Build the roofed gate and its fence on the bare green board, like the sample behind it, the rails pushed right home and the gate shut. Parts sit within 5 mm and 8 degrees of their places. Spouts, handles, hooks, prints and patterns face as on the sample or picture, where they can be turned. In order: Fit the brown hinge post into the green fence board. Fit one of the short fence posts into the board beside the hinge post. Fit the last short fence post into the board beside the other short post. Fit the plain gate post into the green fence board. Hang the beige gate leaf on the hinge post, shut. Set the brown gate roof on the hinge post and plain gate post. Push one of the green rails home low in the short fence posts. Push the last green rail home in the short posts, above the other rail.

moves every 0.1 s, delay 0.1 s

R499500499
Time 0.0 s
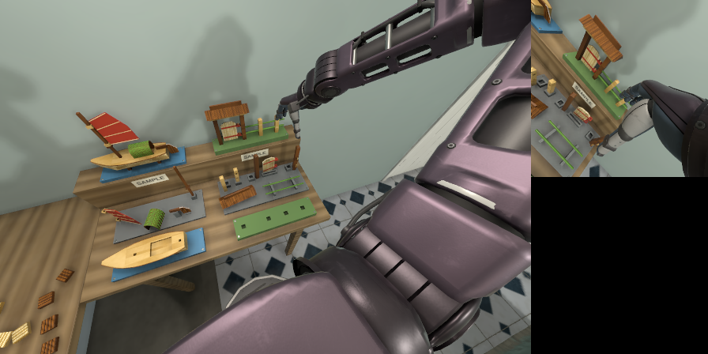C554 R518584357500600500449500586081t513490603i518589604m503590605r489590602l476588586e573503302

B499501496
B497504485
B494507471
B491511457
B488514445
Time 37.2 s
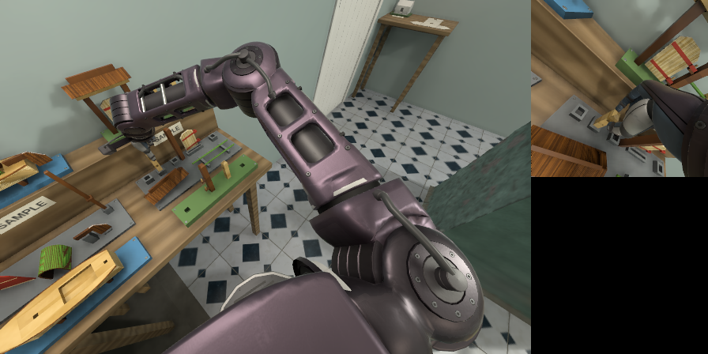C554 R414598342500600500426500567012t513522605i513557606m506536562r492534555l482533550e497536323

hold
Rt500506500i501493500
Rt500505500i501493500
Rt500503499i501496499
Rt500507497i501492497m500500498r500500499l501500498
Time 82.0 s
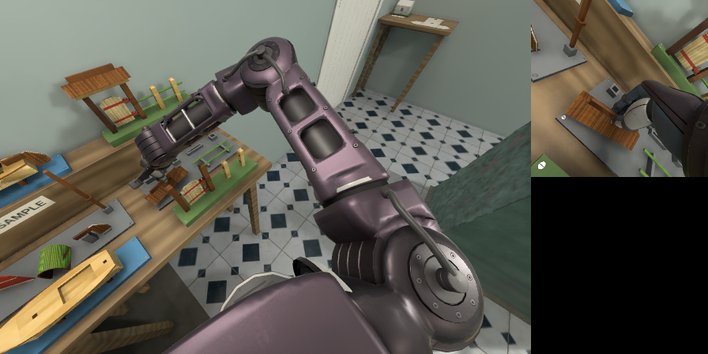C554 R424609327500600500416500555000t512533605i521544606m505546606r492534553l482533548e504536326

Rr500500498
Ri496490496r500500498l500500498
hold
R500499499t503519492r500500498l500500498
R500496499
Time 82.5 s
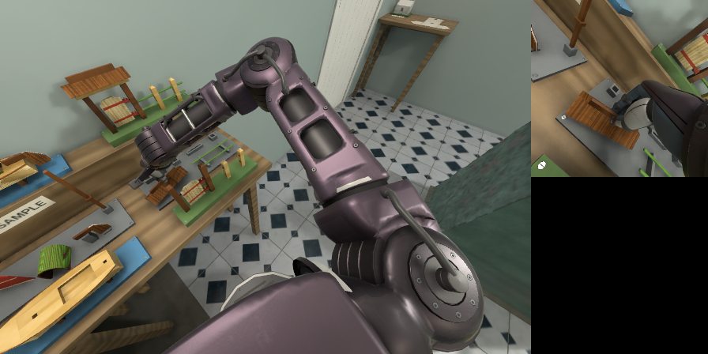C554 R424609327500600500416500555000t512533605i520544606m505546605r492533550l482533546e504536326

R501491498
R505480495500502501500r499501499l500501499
R511470492500503501500
R517460488500505500500e515469496
R521454485500507500500
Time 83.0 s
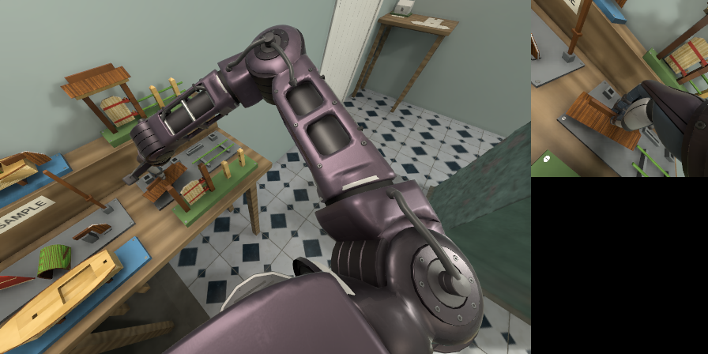C555 R427599325499600500418499557000t512533605i519545606m505546605r491534548l482534544e509527326

R522452483500507500500i498489495r500501499l500501499
R523452483500507500500
R526456483500507500500e523467489
R529461482500508500500
R533474484500508500500
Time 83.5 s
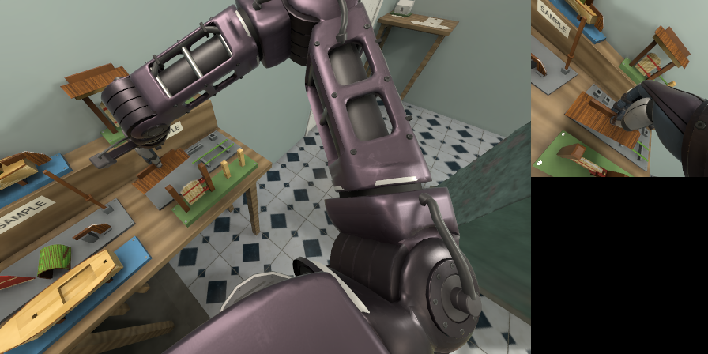C554 R440576317498600501426498567000t512533605i520544606m505546605r492535547l482535543e521511321

R533488487500507500500
R526500495500505500500
R515507501500503499500
R506510502500502499500
R501509500
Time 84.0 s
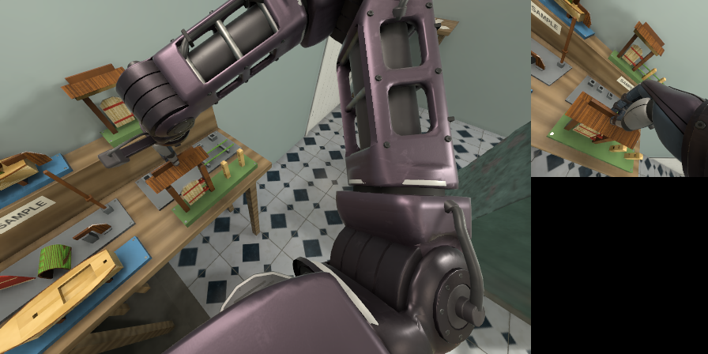C554 R452573314497600501433497574000t512533605i520544606m505546605r492535547l482535543e529509321

R500506499
hold
R499500499
R499500499
hold
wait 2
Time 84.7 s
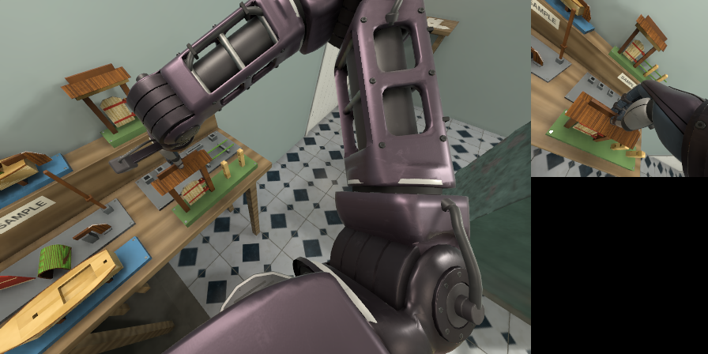C554 R453575314498600501433497574000t512533605i520544606m505546605r492535547l482535543e529510322

R499501499500500501500
R499502498
R500503498
R500503499
R499504499
R499505499
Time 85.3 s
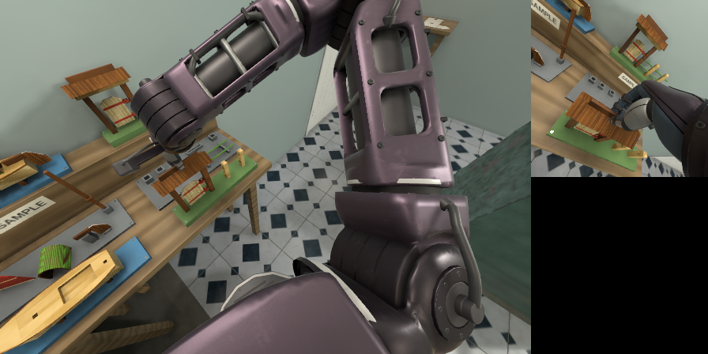C554 R453576314497600501433497574000t512533605i520544606m505546605r492535547l482535543e528511322

R499506499
R499505500
R499504499
R499503499
hold
